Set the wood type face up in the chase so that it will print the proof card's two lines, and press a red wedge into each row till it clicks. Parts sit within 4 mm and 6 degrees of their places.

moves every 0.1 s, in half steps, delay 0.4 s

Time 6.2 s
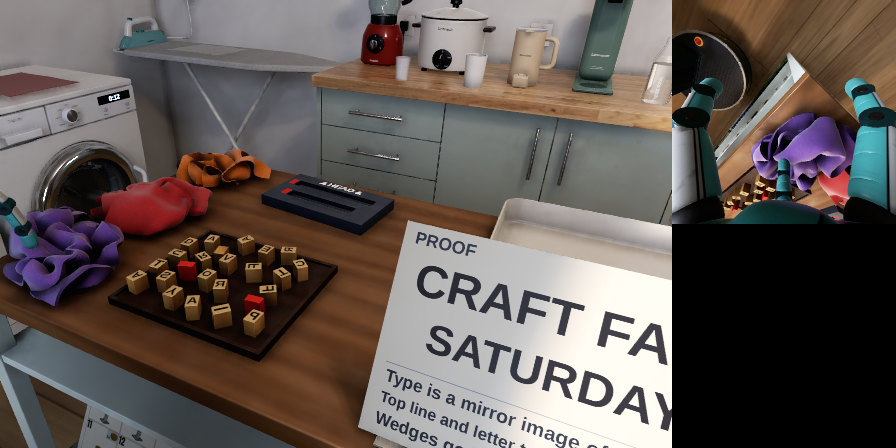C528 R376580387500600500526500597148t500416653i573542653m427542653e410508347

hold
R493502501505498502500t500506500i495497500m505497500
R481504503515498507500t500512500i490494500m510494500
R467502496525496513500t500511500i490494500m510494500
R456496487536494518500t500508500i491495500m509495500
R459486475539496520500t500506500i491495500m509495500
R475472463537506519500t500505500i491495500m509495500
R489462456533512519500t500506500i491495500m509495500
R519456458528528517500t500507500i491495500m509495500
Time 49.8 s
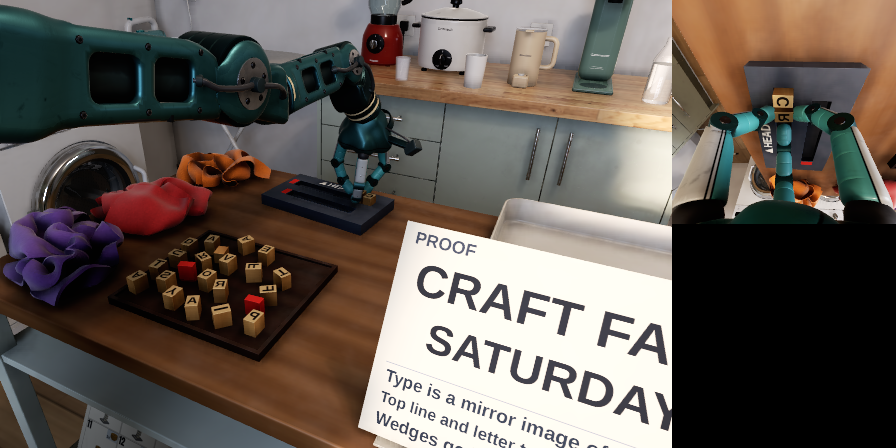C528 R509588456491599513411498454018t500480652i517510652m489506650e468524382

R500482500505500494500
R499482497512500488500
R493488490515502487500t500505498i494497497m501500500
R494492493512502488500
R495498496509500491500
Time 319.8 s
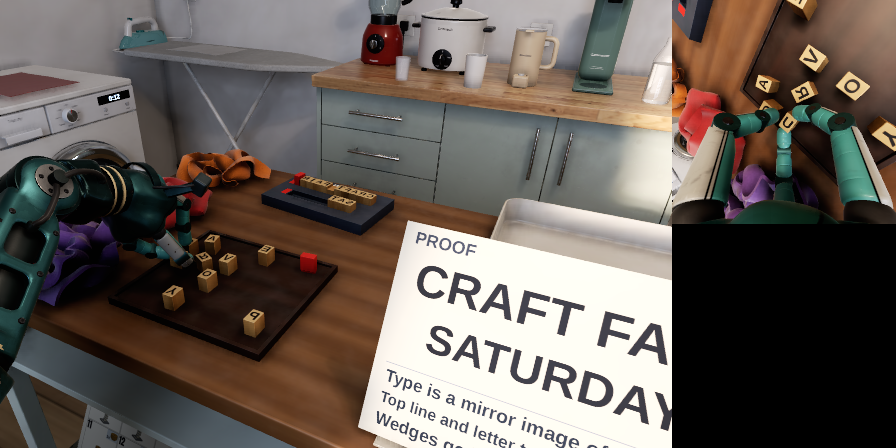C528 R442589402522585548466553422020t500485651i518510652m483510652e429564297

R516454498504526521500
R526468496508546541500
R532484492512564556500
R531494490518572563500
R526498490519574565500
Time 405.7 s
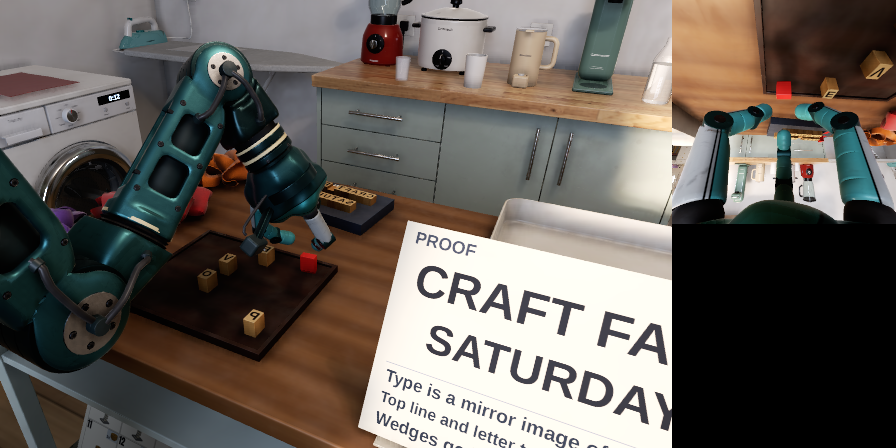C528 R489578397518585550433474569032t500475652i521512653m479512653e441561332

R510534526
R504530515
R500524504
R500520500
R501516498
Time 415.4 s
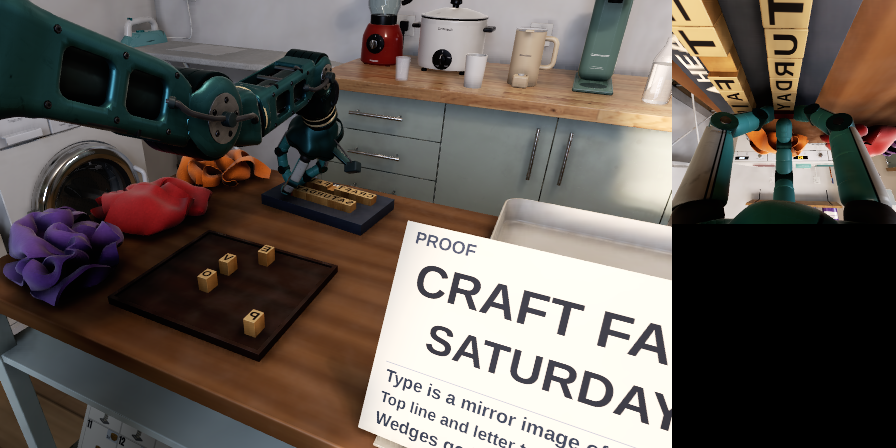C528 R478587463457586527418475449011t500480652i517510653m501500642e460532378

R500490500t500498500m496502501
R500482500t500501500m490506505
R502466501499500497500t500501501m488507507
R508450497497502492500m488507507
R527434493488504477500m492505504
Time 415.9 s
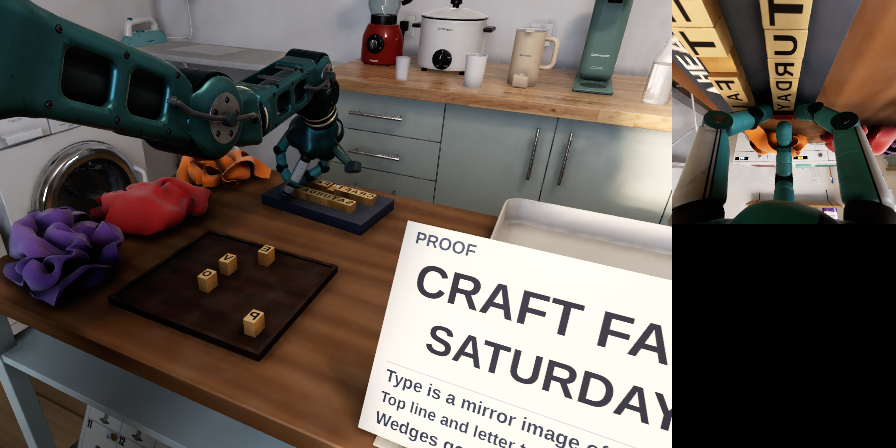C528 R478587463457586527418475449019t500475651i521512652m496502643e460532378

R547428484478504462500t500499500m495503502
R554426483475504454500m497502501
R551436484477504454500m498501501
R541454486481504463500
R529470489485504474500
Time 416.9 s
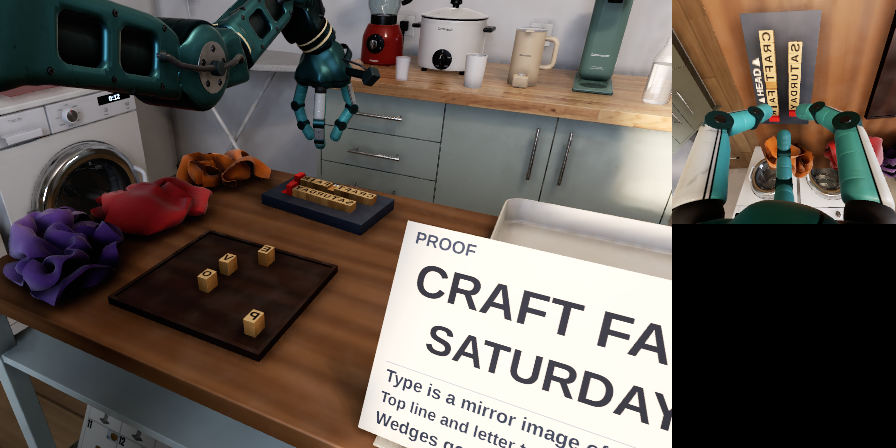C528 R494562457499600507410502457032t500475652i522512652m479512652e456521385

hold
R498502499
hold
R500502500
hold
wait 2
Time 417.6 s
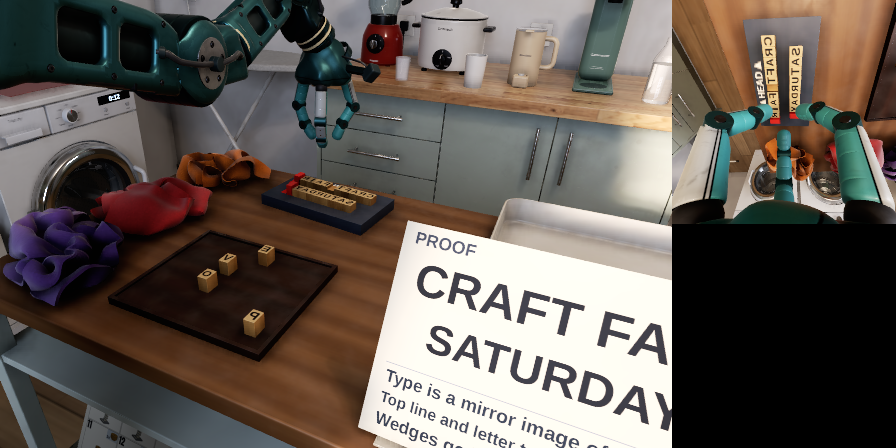C528 R494562457500600506410503457032t500475652i522512652m479512652e456520385

hold
hold
hold
hold
hold
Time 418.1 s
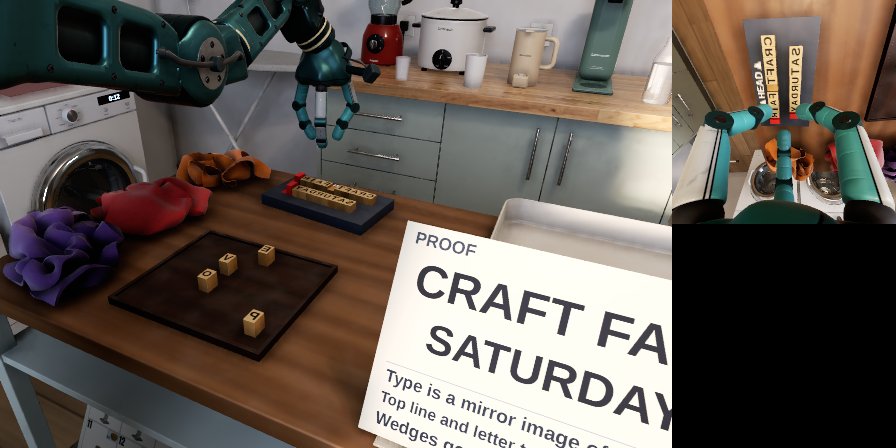C528 R494562457500600506410503457032t500475652i522512652m479512652e456520385

hold
hold
hold
hold
hold
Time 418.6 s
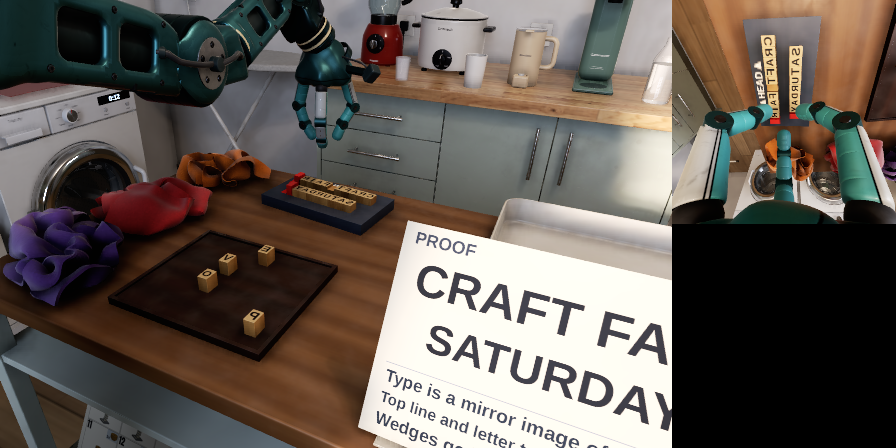C528 R494562457500600506410503457032t500475652i522512652m479512652e456520385

done
